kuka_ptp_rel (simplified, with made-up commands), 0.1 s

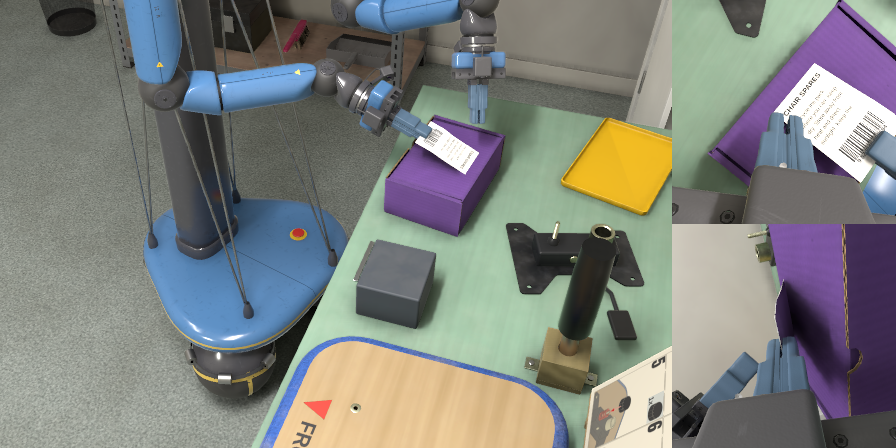R joints -46 -9 101 -64 -44 159, 500 20 124, 96 10 -28, -28 -3 -96, 0. L joints -5 16 101 23 -95 -42, 582 81 158, 30 -42 -86, -81 -59 0, 3. Torso joints 651. Base. Camera 1060 -1123 1049, -41 61 -68, 83 56 0

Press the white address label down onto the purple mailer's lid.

R: PTP_REL {A1 0.27, A2 0.34, A3 -0.38, A4 2.35, A5 -0.46, A6 -1.65}
R: GRIP(0.2)
L: PTP_REL {A1 -2.50, A2 1.18, A3 -2.98, A4 -2.04, A5 1.06, A6 1.39}
L: GRIP(6.5)
